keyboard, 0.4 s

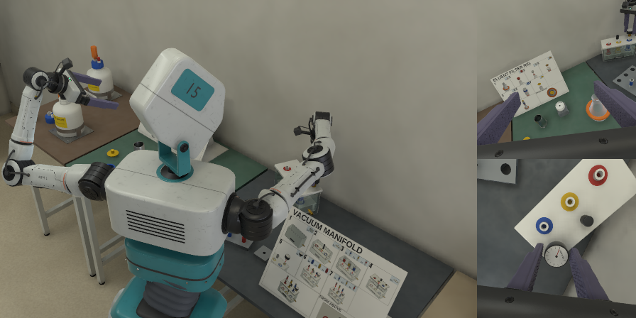R 312 1253 1605, 0 100 0, 48 0 88, 46. L -442 910 1622, 65 51 57, 55 20 -81, 128. Base. Camera 1416, 1 59 81, 100 -2 0

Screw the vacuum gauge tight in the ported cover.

R> q46 j1
